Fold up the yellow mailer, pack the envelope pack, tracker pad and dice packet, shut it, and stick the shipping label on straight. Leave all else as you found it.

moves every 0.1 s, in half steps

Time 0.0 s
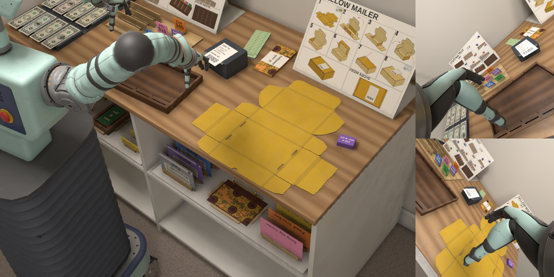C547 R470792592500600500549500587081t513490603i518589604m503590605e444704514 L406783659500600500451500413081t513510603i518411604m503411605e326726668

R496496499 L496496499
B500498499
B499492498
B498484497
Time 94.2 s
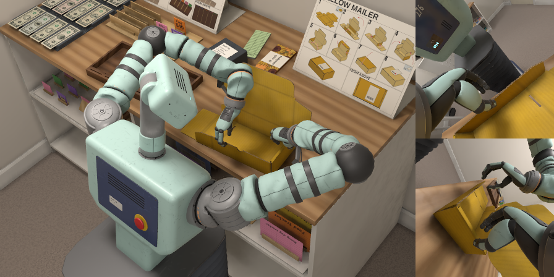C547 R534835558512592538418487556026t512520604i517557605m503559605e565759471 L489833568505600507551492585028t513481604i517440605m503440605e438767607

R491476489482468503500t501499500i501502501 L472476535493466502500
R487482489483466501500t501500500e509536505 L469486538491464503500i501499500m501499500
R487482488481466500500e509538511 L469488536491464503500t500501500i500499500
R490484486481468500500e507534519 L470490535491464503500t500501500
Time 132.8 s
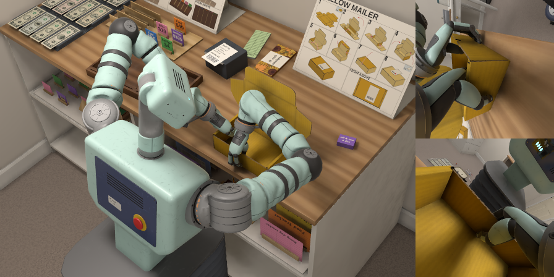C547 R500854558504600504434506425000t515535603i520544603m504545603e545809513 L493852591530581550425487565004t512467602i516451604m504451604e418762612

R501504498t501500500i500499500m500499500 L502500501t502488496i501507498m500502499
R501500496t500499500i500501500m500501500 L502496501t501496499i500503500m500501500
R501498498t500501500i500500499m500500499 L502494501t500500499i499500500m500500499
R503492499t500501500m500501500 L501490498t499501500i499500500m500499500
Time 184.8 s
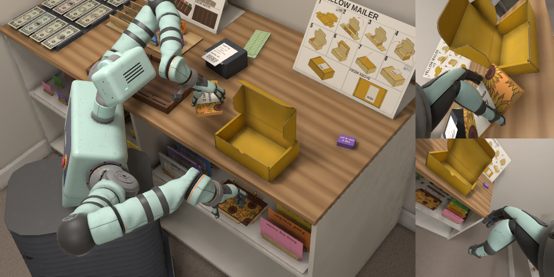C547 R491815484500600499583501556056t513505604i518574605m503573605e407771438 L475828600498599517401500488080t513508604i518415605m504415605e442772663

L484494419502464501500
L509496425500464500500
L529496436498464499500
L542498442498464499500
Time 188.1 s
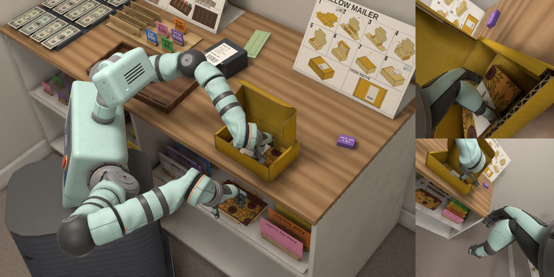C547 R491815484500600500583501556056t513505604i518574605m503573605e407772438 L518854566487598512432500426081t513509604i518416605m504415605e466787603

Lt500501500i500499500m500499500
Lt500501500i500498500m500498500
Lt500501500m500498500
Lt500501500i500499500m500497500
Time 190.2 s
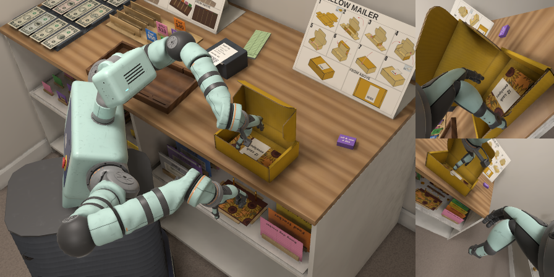C547 R491815484500600500583501556056t513505604i518574605m503573605e407772438 L508830563488599512431500428081t513513602i518408603m504408603e459769605

L406490546501516503500t500491502i499507502m500503500
L408494557501522503500t500497501i500503501m500503501
L415494561501528503500t500494502i500502501m500502501
L428496561501532503500t500504499i500499500m500499500
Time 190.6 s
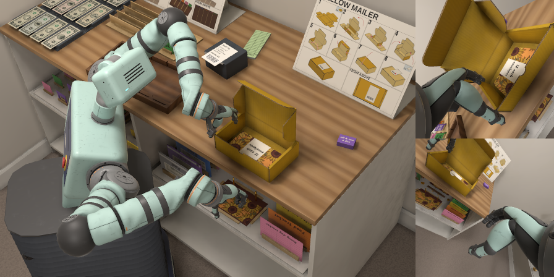C547 R491815484500600500583501556056t513505604i518574605m503573605e407772438 L488829572490599514420501439081t513508604i518413604m504411604e452759622

L439496560501536503500t500500501i500501501m500503501e487506593
L446496563499536502500t500502499i500499500m500501500
L452498566499536502500m500501501
L462498578501536503500
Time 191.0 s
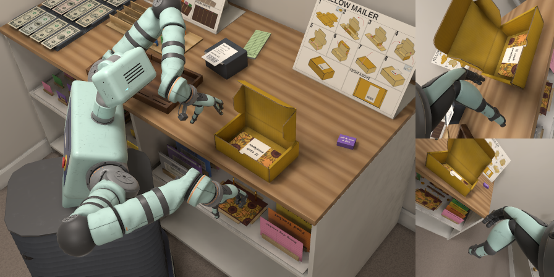C547 R491815484500600500583501556056t513505604i518574605m503573605e407772438 L474828587495599516406501467081t513509603i518412605m504412605e447761644

L480496590501534503500
L505498596501528503500
L527500599501522503500
L537500600502518501500
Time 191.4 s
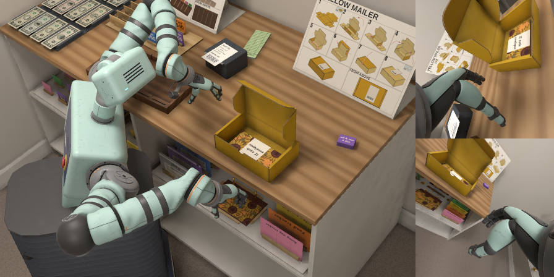C547 R491815484500600500583500556056t513505604i518574605m503573605e407772438 L475828608497599517401499489081t513509603i518412605m504412605e434774670

L540498599500516500500
L540498597500514500500
L540498597503514499500
L540498597503516499500
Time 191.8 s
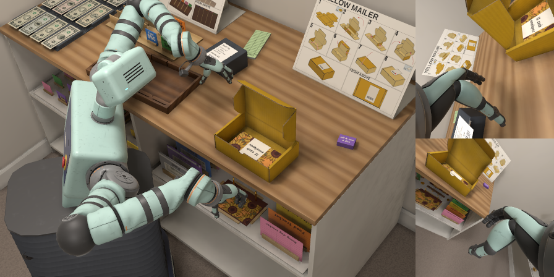C547 R491815484500600500583500556056t513505604i518574605m503573605e407772438 L484828630499599517400499500081t513509603i518412605m504412605e417784684

L540496597501516498500
L542496597501516498500
L541498595501516498500
L541498595501516498500
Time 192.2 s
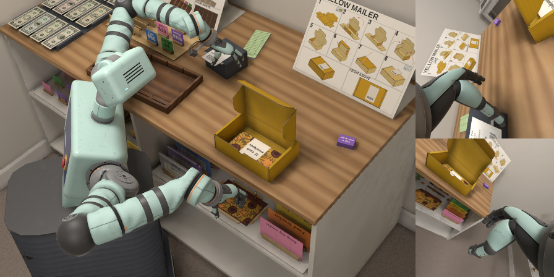C547 R491815484500600500583501556056t513505604i518574605m503573605e407772438 L492828649501599517401499511081t513509603i518412605m504412605e407788688

L541498595503516499500
L541498595503516499500
L541498595500516500500
L541498595500516500500
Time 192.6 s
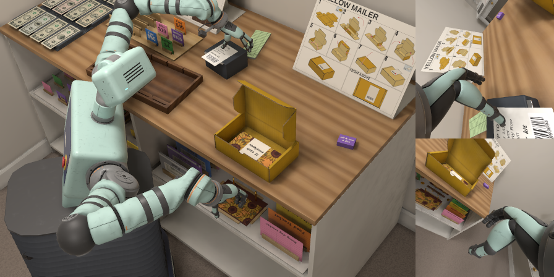C547 R491815484500600500583501556056t513505604i518574605m503573605e407772438 L501828671503599517403499523081t513509603i518412605m504412605e407790688

L544498594503516499500
L544498594503516499500
L540500591501516498500
L537514581501514498500
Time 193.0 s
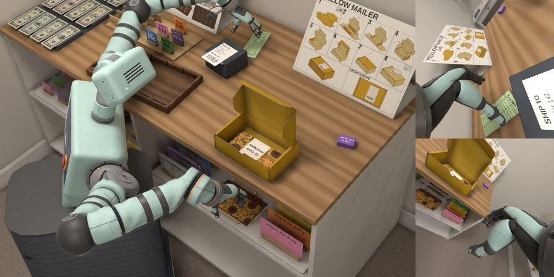C547 R491815484500600499583501556056t513505604i518574605m503573605e407772438 L512829696506599515407500537081t513509603i518412605m504412605e417794687

L533534569503512499500
L519558538e542526488
L506570508502502501500
L499544497
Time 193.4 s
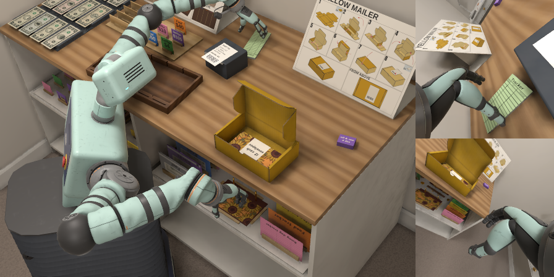C547 R491815485500600499583501556056t513505604i518574605m503573605e407771438 L516841706506599516409499542081t513509603i518412605m504412605e425800685

L497514495
hold
hold
hold
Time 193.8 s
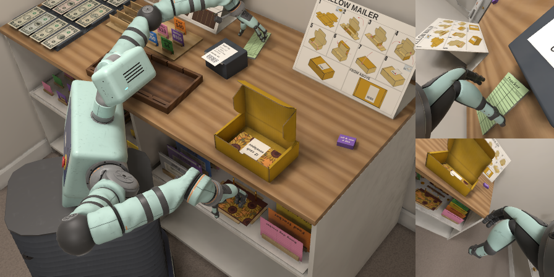C547 R491815484500600499583501556056t513505604i518574605m503573605e407771438 L516843706507598516409499542081t513509603i518412605m504412605e425800685

hold
hold
L497494495
hold
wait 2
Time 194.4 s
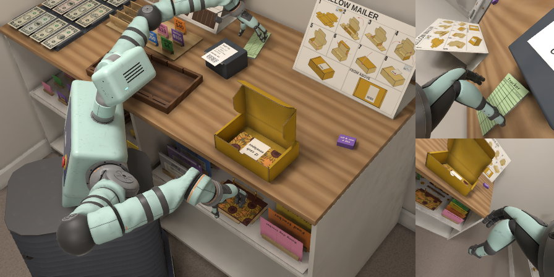C547 R491815484500600499583501556056t513505604i518574605m503573605e407771438 L516843705507598516409499542081t513509603i518412605m504412605e425800685

L505516506t500499501i500501500m500501500
L510536514500502500500
L509540511
L505534506
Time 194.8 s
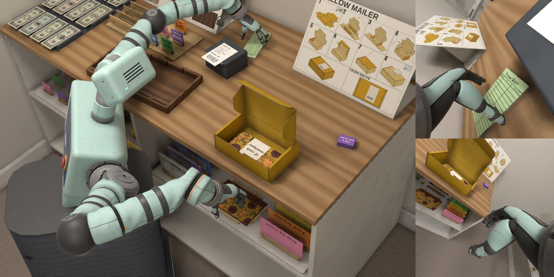C547 R491815484500600499583501556056t513505604i518574605m503573605e407771438 L518849707506599516410499543081t513508604i518416606m504413605e428804684

L499528502
L499524497i500496499
L497514497
hold
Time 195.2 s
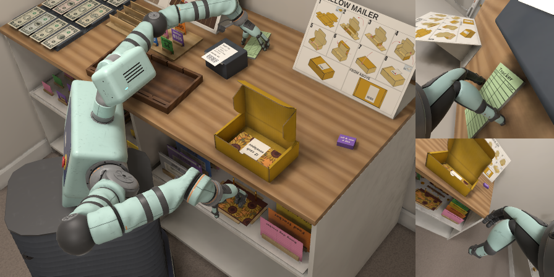C547 R491815484500600499583501556056t513505604i518574605m503573605e407771438 L518855708507599516409499542081t513508604i518414605m504413605e429807684

hold
Lt500497500i500502500m500502500
Lt500492501i500508501m500508500
Lt500487500i500512500m500512500
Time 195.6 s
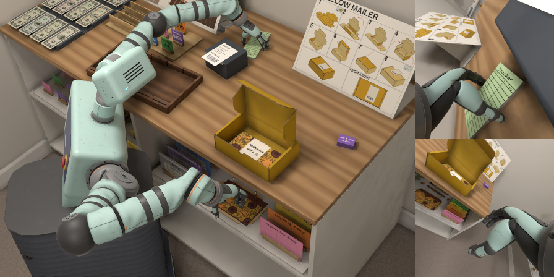C547 R491815484500600499583501556056t513505604i518574605m503573605e407771438 L518855708507599516409499542073t513503605i517418606m504417605e428807684

Lt500489500i500512500m500512500
L498498499t500498500i500501500m500499500
Lt500489501i500506501m500502500
Lt500477499i500513501m500506500
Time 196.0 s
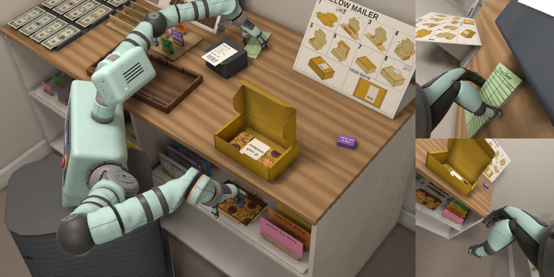C547 R491815484500600500583501556056t513505604i518574605m503573605e407771438 L518855708507599516409500542061t513496605i517422606m504422606e429807684

Lt501472497i500518500m500509499
Lm500509499
Li500520499m500510499
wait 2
L498470499t501474496i500519499
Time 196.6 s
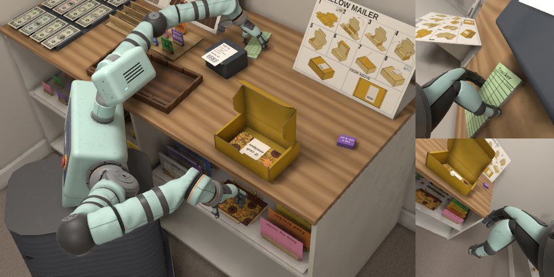C547 R491815484500600499583501556056t513505604i518574605m503573605e407771438 L519854708507599516410499543059t513495605i518424606m504423605e429807684

L496440499
L496420499
L499412497
L499408497
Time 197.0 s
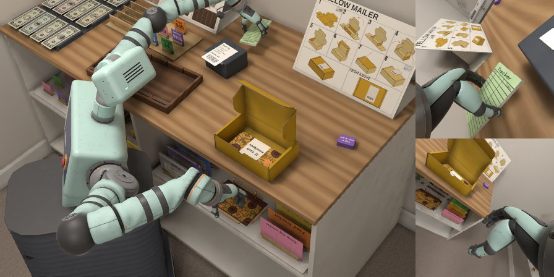C547 R491815484500600499583501556056t513505604i518574605m503573605e407771438 L519837708507599516410499543059t513495605i518424606m504423605e429801683

L499414497e521466481
L499448497
L497480497t502474497i499517499
hold
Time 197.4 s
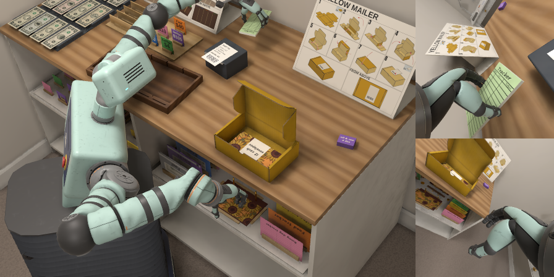C547 R491815484500600499583501556056t513505604i518574605m503573605e407772438 L519828708506599516410499543059t513495605i518424606m504423605e431796681

hold
L498498499t502475497m500508499
hold
L488496477501496498500
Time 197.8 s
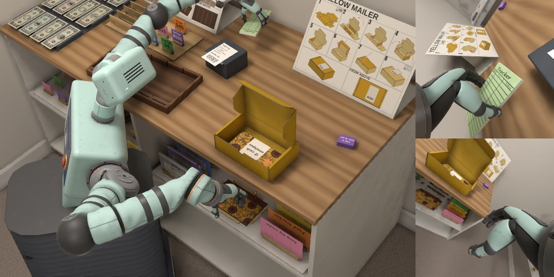C547 R491815484500600499583501556056t513505604i518574605m503573605e407772438 L519828708507599516410499543059t513496605i517424605m504423605e431796681

L469494440501490498500
L455494412500486500500t501476498i500516500
L449496404498486499500
L451498403498486499500
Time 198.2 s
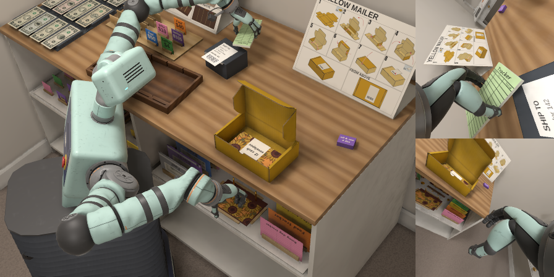C547 R491815484500600499583501556056t513505604i518574605m503573605e407772438 L510828689506598518405500532059t514496605i518424606m504423605e415792687

L455498404497486501500t501475497
L455496404497484501500t501473496i499517499m500508499
L453496405497484501500i499518499
L453496405497486501500m500509499
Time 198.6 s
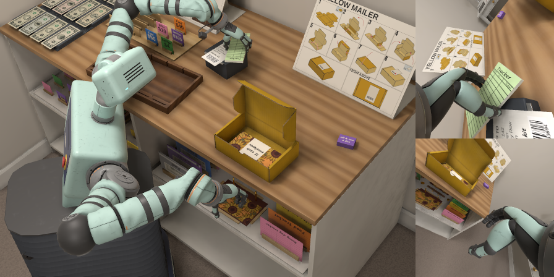C547 R491815484500600499583501556056t513505604i518574605m503573605e407772438 L500828668504598518402500520059t514495605i517424605m504423605e406790688

L453496405499486502500t501474497
L453496405499486502500t501475497i500517499
L453496405499484502500t501476498i500516500m500508500e521488492
L453496403499484502500t501477498i500515500m500507500e530484491
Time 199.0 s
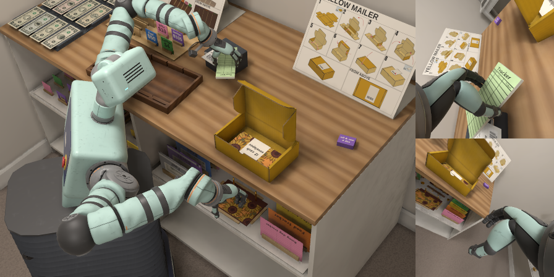C547 R491815484500600499583501556056t513505604i518574605m503573605e407772438 L491828647501598518400500508059t514496605i517424605m504423605e407788688

L453496403498486499500t501478498i500514500
L453498405500486500500t501477498i500516500
L453498405499484502500t501475497i500517499m500509499
L454496406499484502500
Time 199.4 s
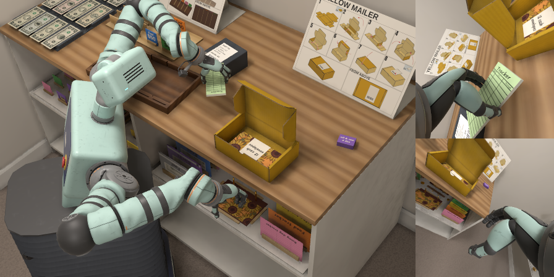C547 R491815484500600499583501556056t513505604i518574605m503573605e407772438 L481828625499598518400500496059t514495605i518424605m504423605e418784683

L454496406499486502500
L454496406499486502500
L456496406500484500500
L467496406500478500500
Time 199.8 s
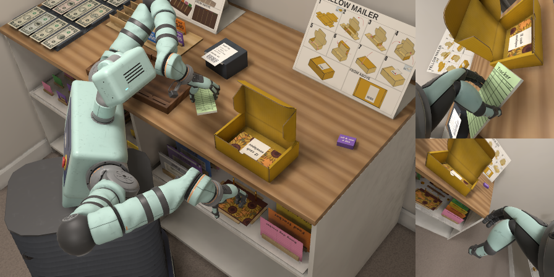C547 R491815484500600499583501556056t513505604i518574605m503573605e407772438 L472828604497598518401500484059t514496605i518424605m504423605e436773669

L486498405498472499500t501476498i499515500m500508499
L506498414498468499500
L524498426499466502500
L537498436498464499500
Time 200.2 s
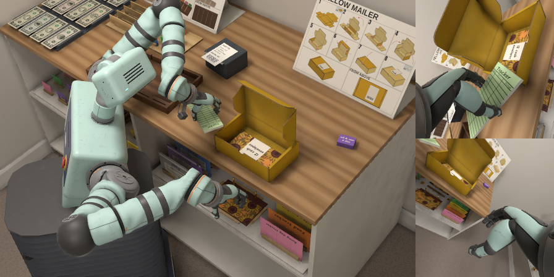C547 R491815484500600499583501556056t513505604i518574605m503573605e407772438 L474828587493598517407499463059t514496605i517424605m503423605e448761642

L543500444498464499500t500475497i500517500
L549500444498466499500t501474497i500518500
L561500442499468497500t501473496m500509499
L575500444499472497500
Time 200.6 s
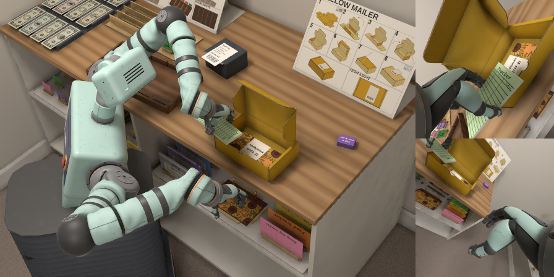C547 R491815484500600499583501556056t513505604i518574605m503573605e407772438 L486829574488598515421500439059t513495605i517424606m503423605e453760621

L585502451499478497500e531542428
L589504459499482497500e533554435
L592506462498486499500
L570502472499492497500t500475497
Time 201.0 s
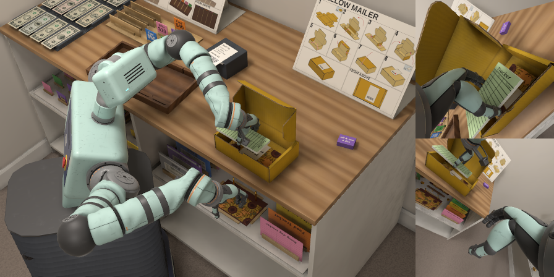C547 R491815484500600499583501556056t513505604i518574605m503573605e407772438 L508830563485598513432499427059t513495605i517423606m503423605e459770604

L531500489499496497500t500476497i500517499m501508499
hold
Lt500477498i500516500
L499496504499502497500t501478498i500515500m500507500
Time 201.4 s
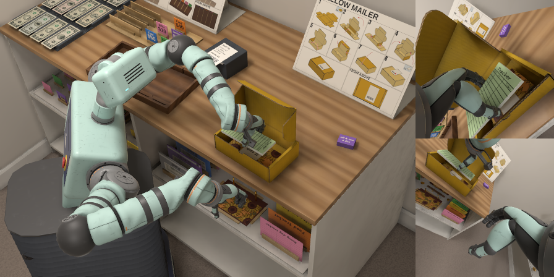C547 R491815484500600500583501556056t513505604i518574605m503573605e407772438 L510830562486598512433500426059t513496605i518424605m504423605e460772601

Li499514500
hold
L506504513
L524518531
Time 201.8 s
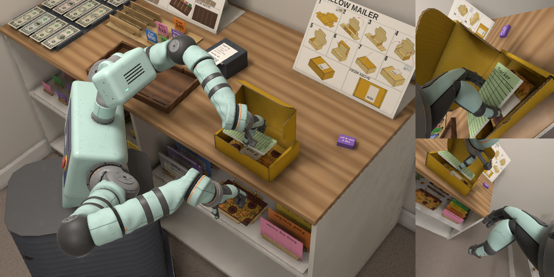C547 R491815484500600500583500556056t513505604i518574605m503573605e407772438 L512832564487598512432500426060t513495605i517424605m504423606e460773602

L527536534
L514554521
L504560508
L497556501
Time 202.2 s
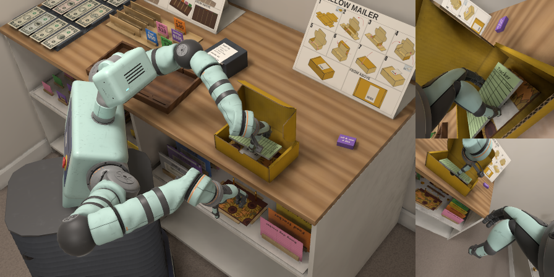C547 R491815484500600500583501556056t513505604i518574605m503573605e407772438 L516844568487598512432500426060t513495605i517424605m504423606e464780605

L496544501
L497532503
L497518503t501489500i500507500m500504500
Lt501500500i500501500m500501500
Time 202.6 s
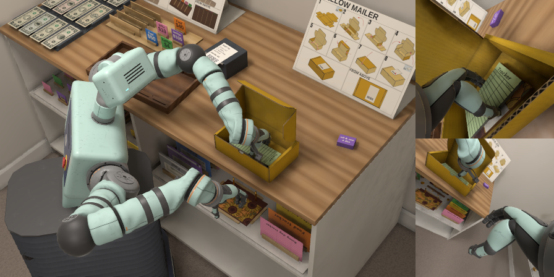C547 R491815484500600500583501556056t513505604i518574605m503573605e407772438 L515851568487598512432500426060t513496605i517423605m504423606e466784605

Lt500501500i500499500m500499500
L497496501t500501500i500498500m500498500
Lt499501500i500498500m500497500
Lt500502500i500497500m500497500
Lt500508500i500495501m500494500
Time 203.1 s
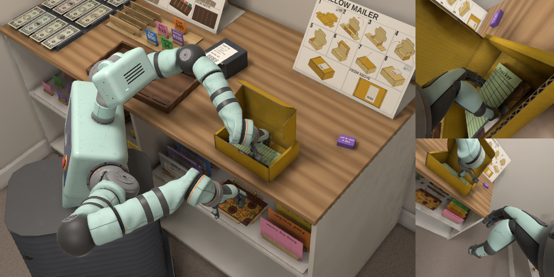C547 R491815484500600500583501556056t513505604i518574605m503573605e407772438 L515851568487598512432500426066t513499605i517421605m504420606e466784605

Lt500506500m500496500
Li500498500
hold
hold
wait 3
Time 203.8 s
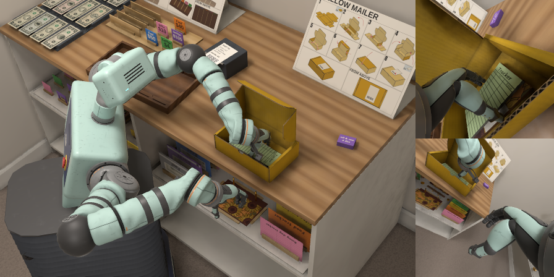C547 R491815484500600500583501556056t513505604i518574605m503573605e407772438 L515851568487598512432500426076t513505605i517416606m504416606e466784605

L496496505
hold
hold
hold
L497452501
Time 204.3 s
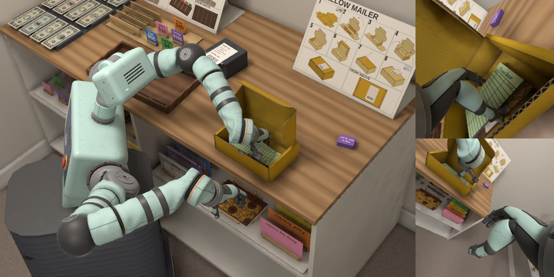C547 R491815484500600500583501556056t513505604i518574605m503573605e407772438 L515851568487598512432500426076t513505605i517416606m504416606e466784606

L494408500
L474404481
R501498504 L453420468500502500500t500499500i500501500m500501500
R533510521500502500500e560520481 L430448490499508502500t500496501i500502501e479456514
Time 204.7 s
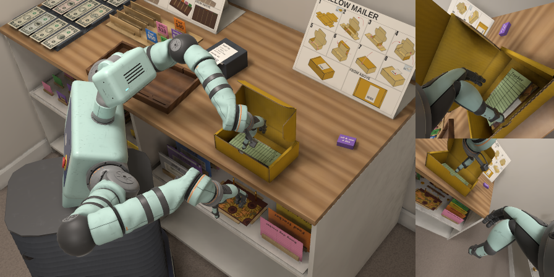C547 R491815484500600500583501556056t513505604i518574605m503573605e407772438 L510832564488599512432500427076t513505605i517417606m504416606e460772604

R567524540500504500500e609540474 L413476523499512502500t500498500i500501500e481456553
R582530551500504500500e631560477 L410492547499516502500t500497501i500501500e478458569
R584530554501506498500 L412496560501520503500t500491501i500506501m500503500e478464577
R580528551501506496500 L416494568501526503500t500500499i501498499m500502500e478476588
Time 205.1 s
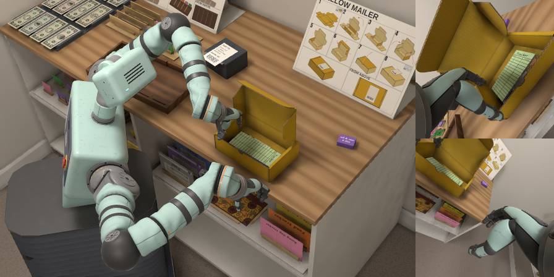C547 R508822494498600500585501553056t513505604i518574605m503573605e434785433 L491829572489599513423500436068t513500606i517422607m504418606e455762619

R579528548501506496500 L424494572499530502500i501496498e479492598
R580528551499506497500 L443494574499534502500i501494498
R584530554499504497500 L458494573499536502500i500495498
R583528556499504497500 L466496573499536502500t500501500i500496498
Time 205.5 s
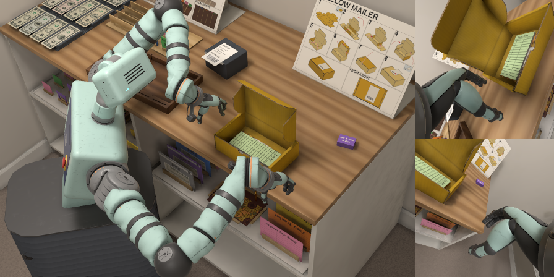C547 R527829505499600500587501550056t513505604i518574605m503573605e459806441 L478828587493599515409500458069t513502604i518422607m504419606e448761642

R580530553499506497500 L469494576499536502500i500496498
R578528550499506497500 L479488586496534501500t500493501m500502500
R580528551501506498500 L493480594492530499500t500499500i500493498m500500499
R582530551 L512476600490522499500t500501500i500496498
